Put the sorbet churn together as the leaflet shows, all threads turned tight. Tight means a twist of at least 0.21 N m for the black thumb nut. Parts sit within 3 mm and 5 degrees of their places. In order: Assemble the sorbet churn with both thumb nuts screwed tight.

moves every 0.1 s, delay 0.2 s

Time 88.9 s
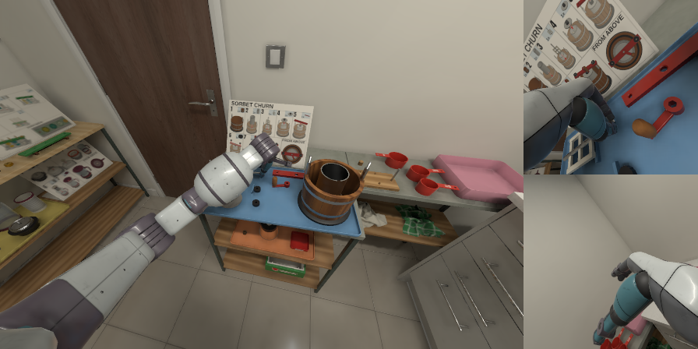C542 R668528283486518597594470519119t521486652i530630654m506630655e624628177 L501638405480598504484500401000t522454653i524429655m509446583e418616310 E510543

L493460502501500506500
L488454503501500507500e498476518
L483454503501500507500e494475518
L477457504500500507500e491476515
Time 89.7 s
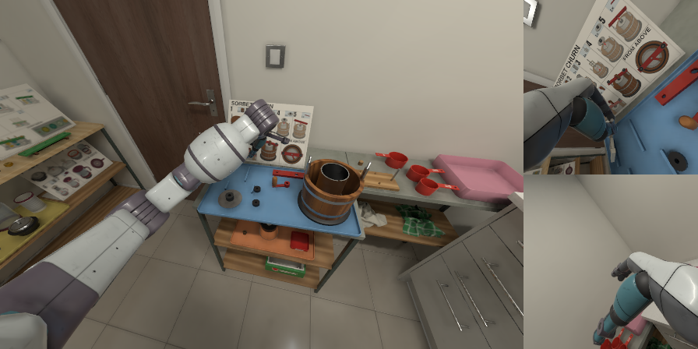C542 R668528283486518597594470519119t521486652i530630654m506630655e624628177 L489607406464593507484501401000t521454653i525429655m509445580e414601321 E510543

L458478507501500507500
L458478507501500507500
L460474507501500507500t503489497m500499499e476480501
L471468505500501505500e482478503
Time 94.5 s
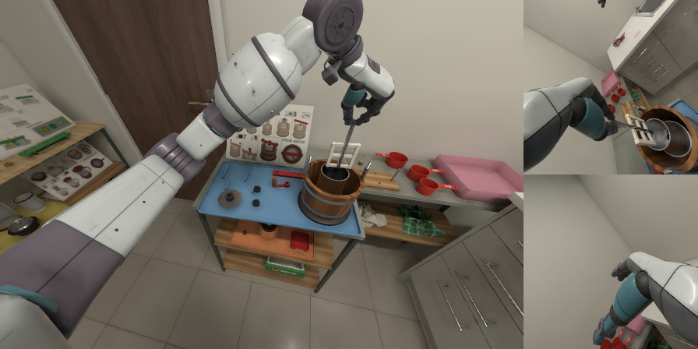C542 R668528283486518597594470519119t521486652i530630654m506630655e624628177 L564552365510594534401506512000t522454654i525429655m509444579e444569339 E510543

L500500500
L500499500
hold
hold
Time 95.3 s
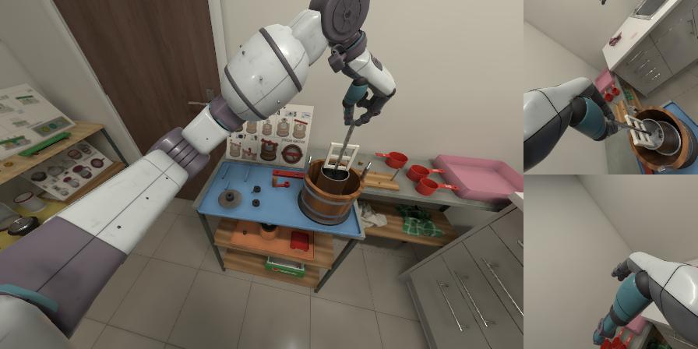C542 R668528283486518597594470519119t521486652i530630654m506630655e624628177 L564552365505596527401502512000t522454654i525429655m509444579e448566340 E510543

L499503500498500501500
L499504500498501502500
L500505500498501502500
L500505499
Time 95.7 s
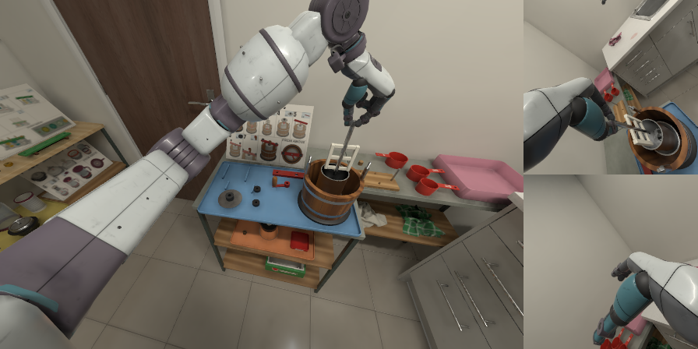C542 R668528283486518597594470519119t521486652i530630654m506630655e624628177 L564553365505597525401502512000t522454654i525429655m509444579e448566340 E510543

L500505499
L500505500
L500505500
L500504500
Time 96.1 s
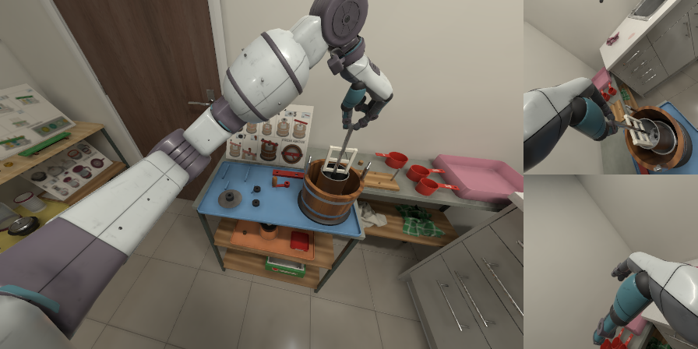C542 R668528283486518597594470519119t521486652i530630654m506630655e624628177 L564555365503597523401500513000t522454654i525429655m509444579e448567340 E510543

hold
hold
hold
L500509500
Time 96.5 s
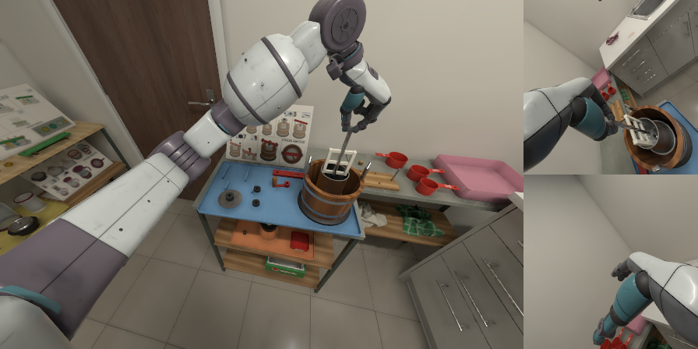C542 R668528283486518597594470519119t521486652i530630654m506630655e624628177 L564557365503597523401500513000t522454654i525429655m509444579e448568340 E510543

L499519499
L499527499
L499529500
L499530500
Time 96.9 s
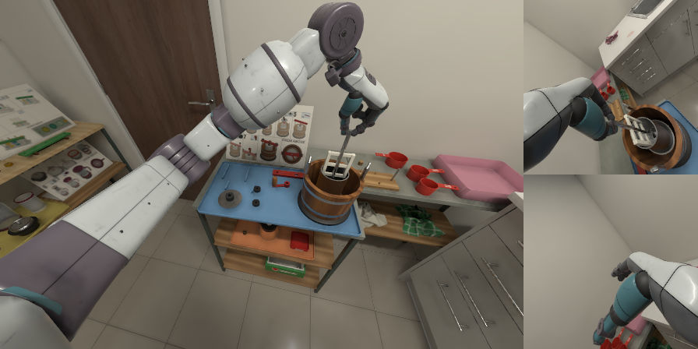C542 R668528283486518597594470519119t521486652i530630654m506630655e624628177 L564561365503597524401500512000t522454654i525429655m509444579e447571339 E510543

L500529499
L500525499
L500521500500500501500
L500516500
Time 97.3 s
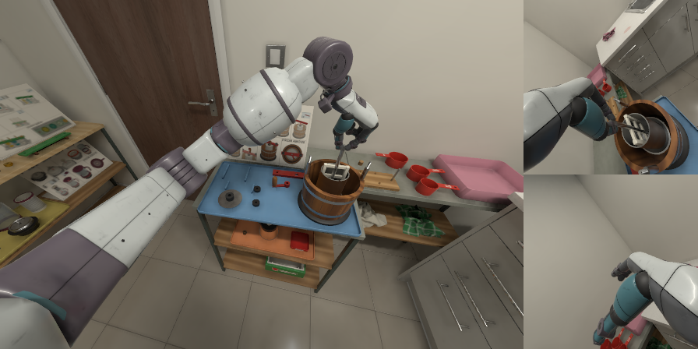C542 R668528283486518597594470519119t521486652i530630654m506630655e624628177 L564574364503597523401500512000t522454654i525429655m509444579e444579336 E510543

L500512499
L499510500
L499509500
L500506500
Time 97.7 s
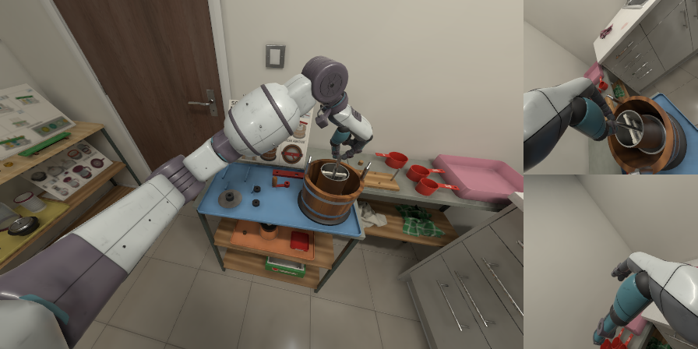C542 R668528283486518597594470519119t521486652i530630654m506630655e624628177 L564581364502597523401499512000t522454654i525429655m509444579e442583335 E510543

hold
hold
Lt502494498i501505499
Lt499500500i500501500
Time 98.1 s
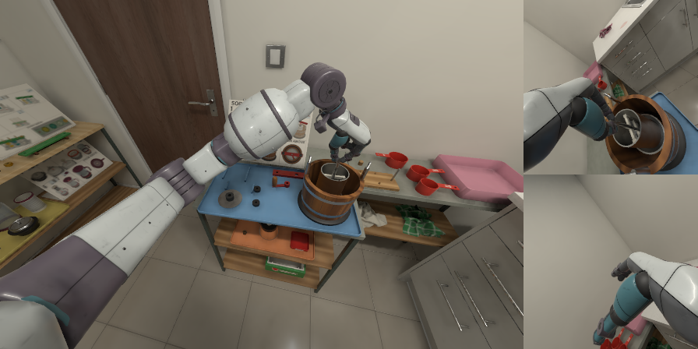C542 R668528283486518597594470519119t521486652i530630654m506630655e624628177 L564584364502597523401499512000t522454654i525429655m509444579e442585334 E510543

Lt500501500i500499500
hold
L500501500t501501500i500499500
Li500499500
Lt500505500i499495500m500500501
Lt500509499i499491499m500499504
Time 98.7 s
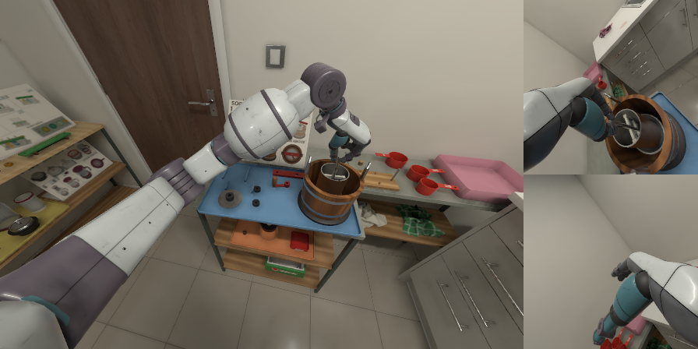C542 R668528283486518597594470519119t521486652i530630654m506630655e624628177 L564584364502597523401499512000t522456654i525427655m509444579e442585334 E510543

Lt500507500i499493500m500502508
Lt500504500i499497500m500502510
hold
Lm500500503
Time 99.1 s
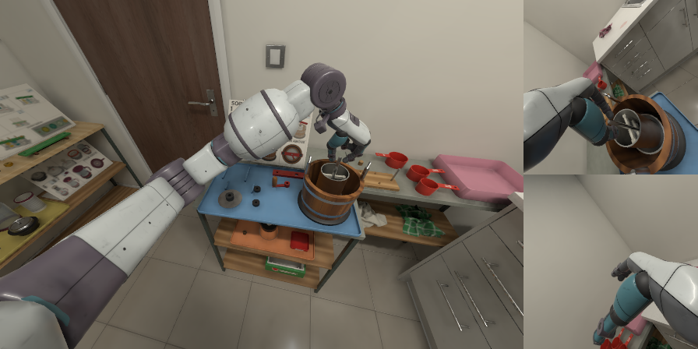C542 R668528283486518597594470519119t521486652i530630654m506630655e624628177 L564584364502597523401499512011t522464653i524420654m509444583e442585334 E510543

Lm500500503
hold
Lm500500503
hold
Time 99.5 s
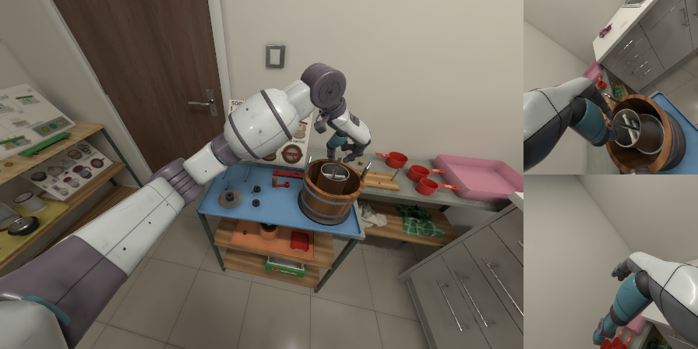C542 R668528283486518597594470519119t521486652i530630654m506630655e624628177 L564584364502597523401499512012t522465654i523420655m509446591e442585334 E510543

hold
L500489500t500503500i500497500
L500478500t500507500i499493500
L500470500499498500500t500510500i499490500
L498469500498495500500t500511500i499489500
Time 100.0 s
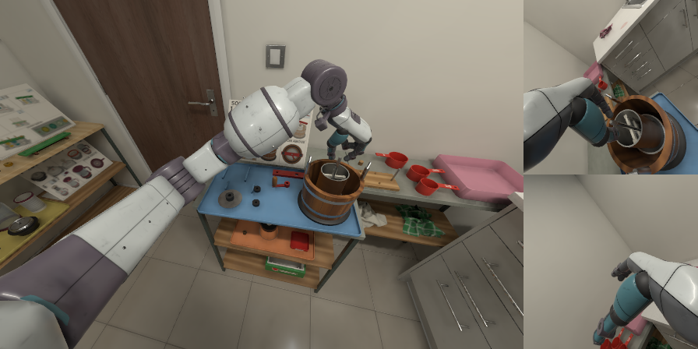C542 R668528283486518597594470519119t521486652i530630654m506630655e624628177 L564581364502597524401499512014t522466654i523418655m509446593e442584334 E510543

L487473501496491500500t500508500i499492500
L474482503494487500500
L461490504493484500500
L454497504493483499500e463503496
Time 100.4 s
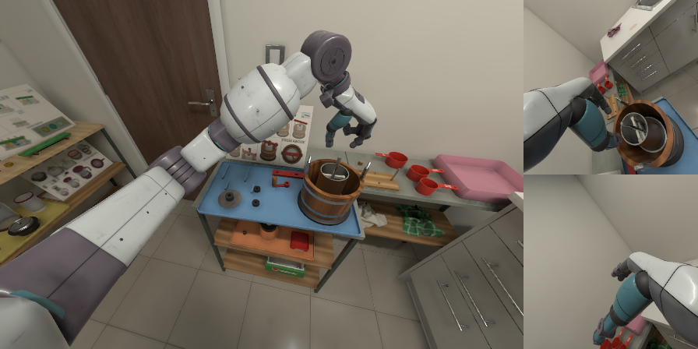C542 R668528283486518597594470519119t521486652i530630654m506630655e624628177 L559569365500598519400500502032t521478654i522406655m509446593e443577337 E510543

L451500504493483499500
L451501504492484499500
L453505503492484498500
L454509504493483498500
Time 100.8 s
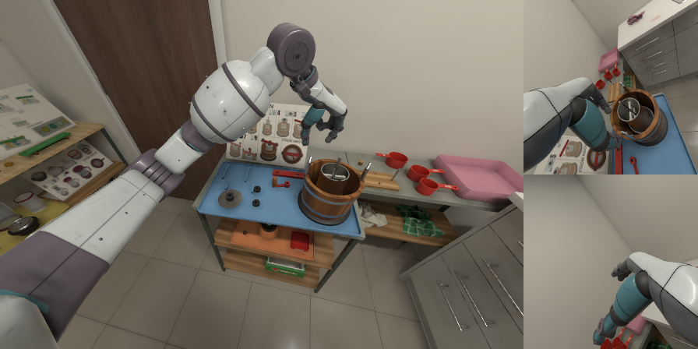C542 R668528283486518597594470519119t521486652i530630654m506630655e624628177 L540568366498600508403500477033t522479654i522405655m509446593e428579335 E510543

L456515504493483498500
L458519503493484497500
L460525503493484497500
L461530503494483497500
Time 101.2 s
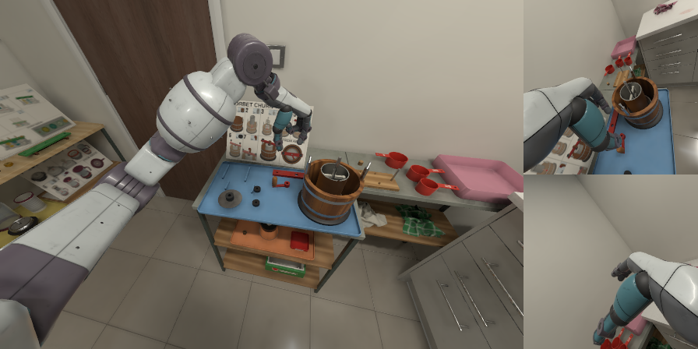C542 R668528283486518597594470519119t521486652i530630654m506630655e624628177 L520573367502600497412500453033t522479654i522405655m509446593e411585329 E510543

L462533502494483496500
L463535502495484495500
L463535502495484495500
L463535502495484495500
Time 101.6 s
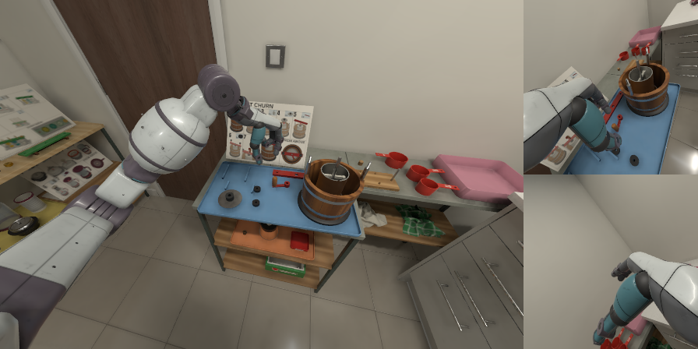C542 R668528283486518597594470519119t521486652i530630654m506630655e624628177 L503586367510599489426500432033t522479654i522405655m509446593e394594317 E510543

L463535502496484495500
L463535502496483495500
L463535501496483494500
L463535501497483493500
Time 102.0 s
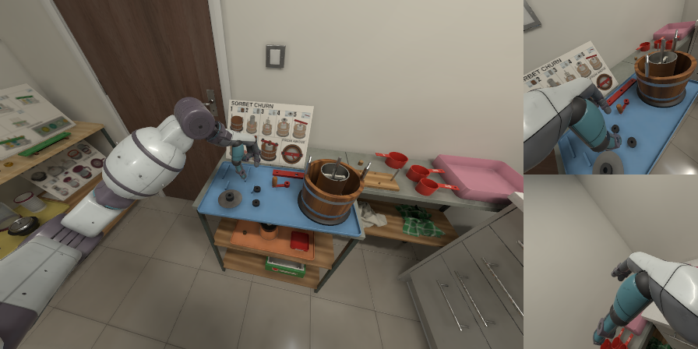C542 R668528283486518597594470519119t521486652i530630654m506630655e624628177 L487601368521597486445500416033t522479654i522405655m509446593e379602300 E510543

L463535501498484493500
L464535501498484494500
L468531501499486495500
L474525500499488496500
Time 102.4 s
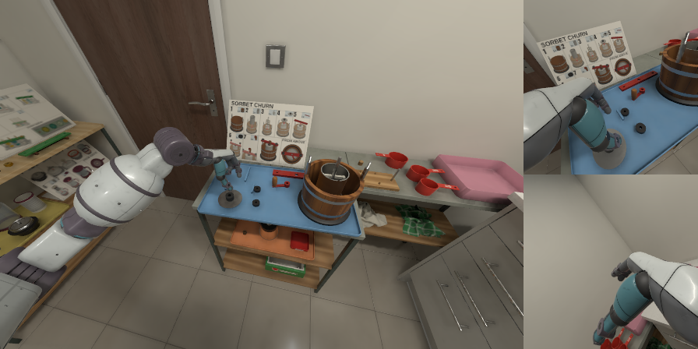C542 R668528283486518597594470519119t521486652i530630654m506630655e624628177 L472616369535593489468500405033t521479654i522405655m509446593e366607281 E510543

L483517500499492497500
L490510500500495498500
L496505500
hold
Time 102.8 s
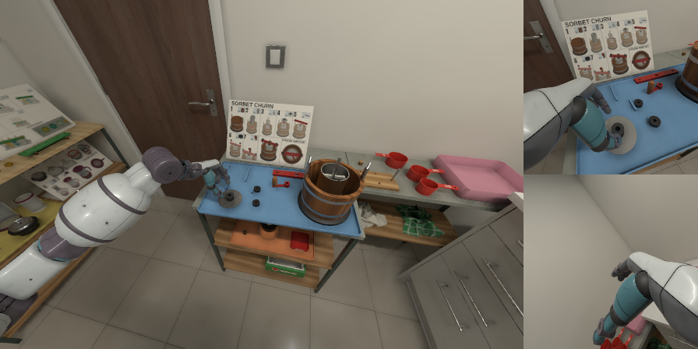C542 R668528283486518597594470519119t521486652i530630654m506630655e624628177 L462625369542590493483500401033t521479654i522405655m509446593e359609267 E510543

hold
hold
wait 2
L502507500
L505515500
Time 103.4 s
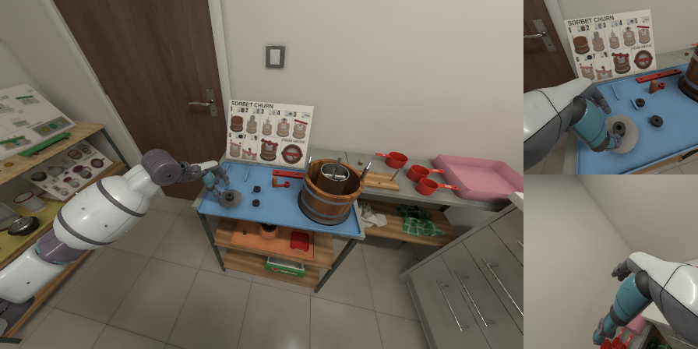C542 R668528283486518597594470519119t521486652i530630654m506630655e624628177 L462626369542590494485500401033t521479654i522405655m509446593e358609265 E510543

L507519499
L507517499
L506514499
L505510499
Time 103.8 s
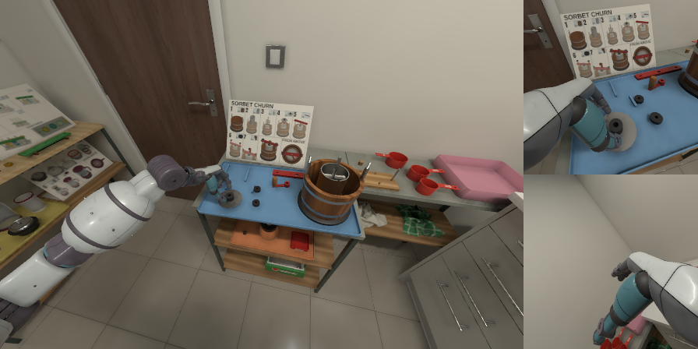C542 R668528283486518597594470519119t521486652i530630654m506630655e624628177 L464632369542590493484500401033t521479654i522405655m509446593e360612264 E510543

hold
hold
L500500500
hold
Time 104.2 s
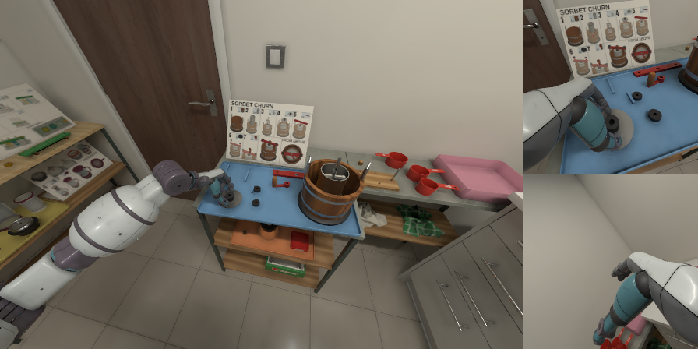C542 R668528283486518597594470519119t521486652i530630654m506630655e624628177 L466636369542590494485500401033t521479654i522405655m509446593e362614264 E510543

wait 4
Lt500494500i500503500
Lt500491500i501507500
Lt500488500i501510500
Lt500488499i501511500
Lt500496499i501510500
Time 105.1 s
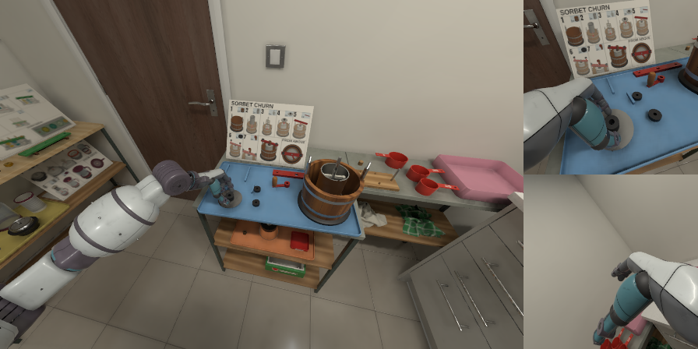C542 R668528283486518597594470519119t521486652i530630654m506630655e624628177 L466636369542590494485500401024t522472654i522410655m509446593e362614264 E510543

Lt500501500i500501500
Lt500492498i501508498m500500498
Lt502480495i503516495m500501496
Lt503473492i504523492
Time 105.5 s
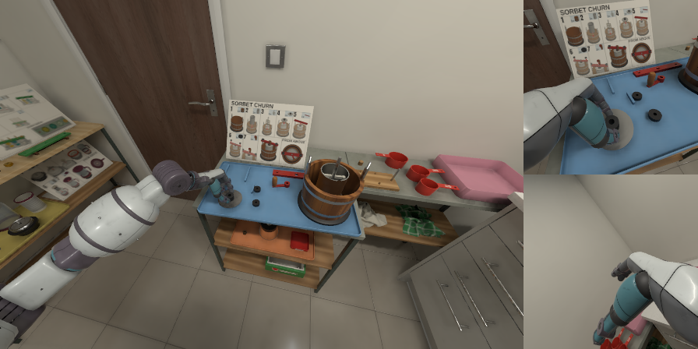C542 R668528283486518597594470519119t521486652i530630654m506630655e624628177 L466636369542590494485500401017t521468653i523417655m509446593e362614264 E510543

Lt503475492m500500496
Lt502474492i503524492m500500496
Lm500500496
Lt503475492m500500496
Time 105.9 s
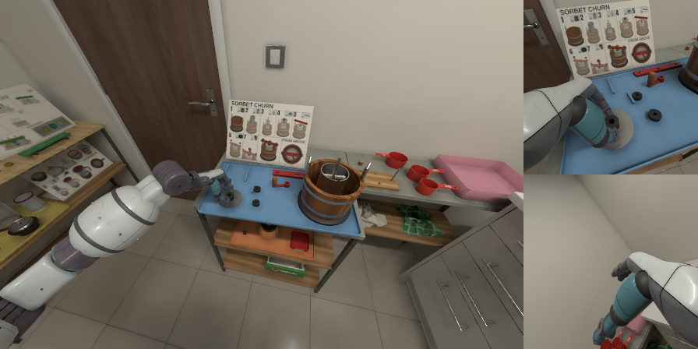C542 R668528283486518597594470519119t521486652i530630654m506630655e624628177 L466636369542590494485500401013t522465653i524418654m509446588e362614264 E510543

hold
Lm500500496
L501492500
L504480500m500499497
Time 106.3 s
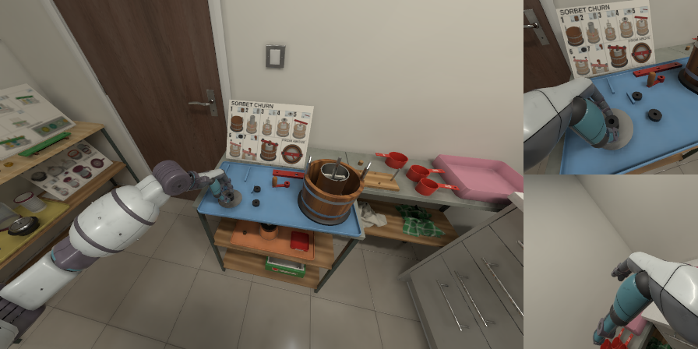C542 R668528283486518597594470519119t521486652i530630654m506630655e624628177 L466636369542590494485500401013t521465653i523418654m509446584e362614264 E510543

L512468500
L521462499
L529459499m500499498
L534459499
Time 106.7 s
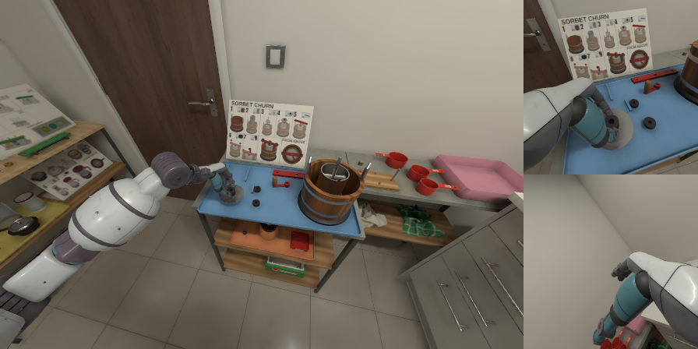C542 R668528283486518597594470519119t521486652i530630654m506630655e624628177 L469626369542590494485500401013t522465653i523418654m509445580e363613267 E510543

L537459499
L538459499
L538459498
L538459498
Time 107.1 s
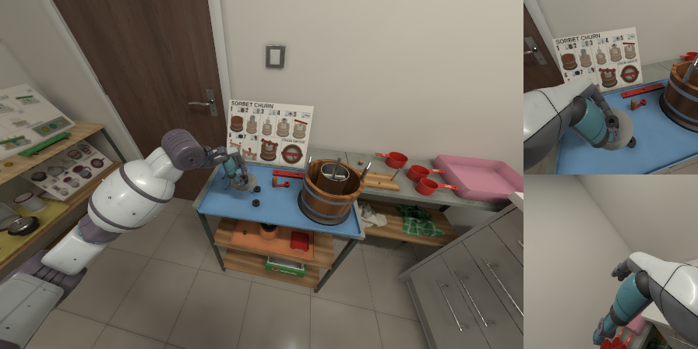C542 R668528284486518597594470519119t521486652i530630654m506630655e624628177 L484608368542590494485500401014t522465653i523418654m509444578e373614282 E510543

L537459499
L537459499
L538460498
L539460498
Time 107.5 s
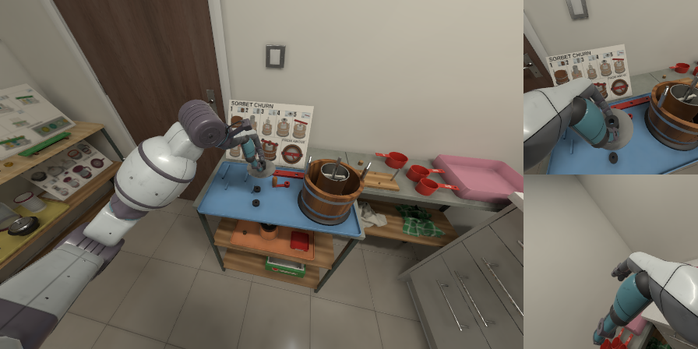C542 R668528284486518597594470519119t521486652i530630654m506630655e624628177 L500591368542591494485500401014t522465653i523418654m509444578e388611300 E510543

L541463498e542479536
L544468498e544478533
L548475498e547482528
L551483498e549486522
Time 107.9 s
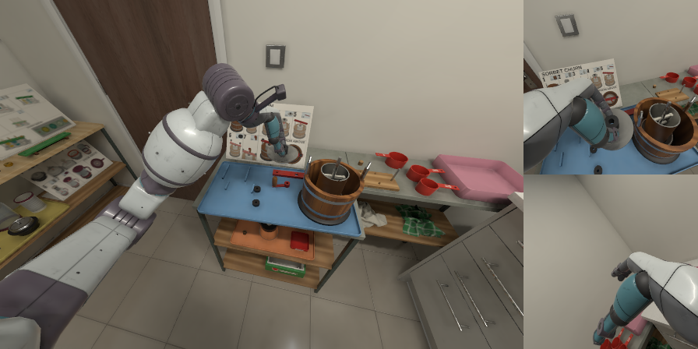C542 R668528283486518597594470519119t521486652i530630654m506630655e624628177 L518574367542591493484500401014t522465653i523418654m509444578e407604316 E510543

L554490498500500500500e548489517
L554496498e547491512
L554500497e544493509
L552502497e539491507
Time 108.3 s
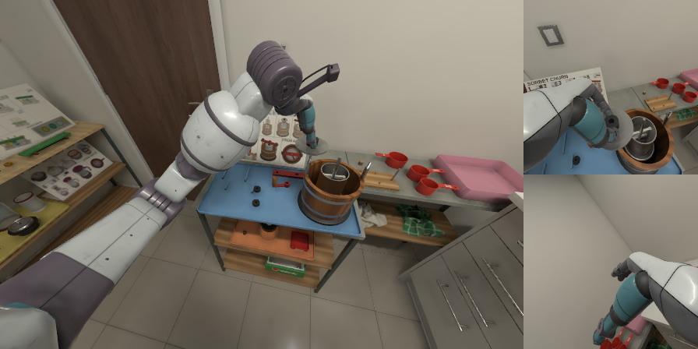C542 R668528283486518597594470519119t521486652i530630654m506630655e624628177 L541567366541591493484499401014t522465653i523418654m509444578e427597327 E510543

L543507498e523487508
L528513499e507490505
L513515500e501500500
hold
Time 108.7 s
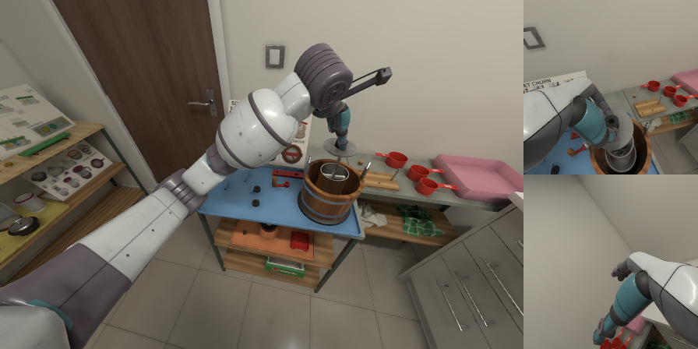C542 R668528283486518597594470519119t521486652i530630654m506630655e624628177 L561570365541591493484499401014t522465653i523418654m509444578e443592331 E510543

L500502500
hold
hold
hold
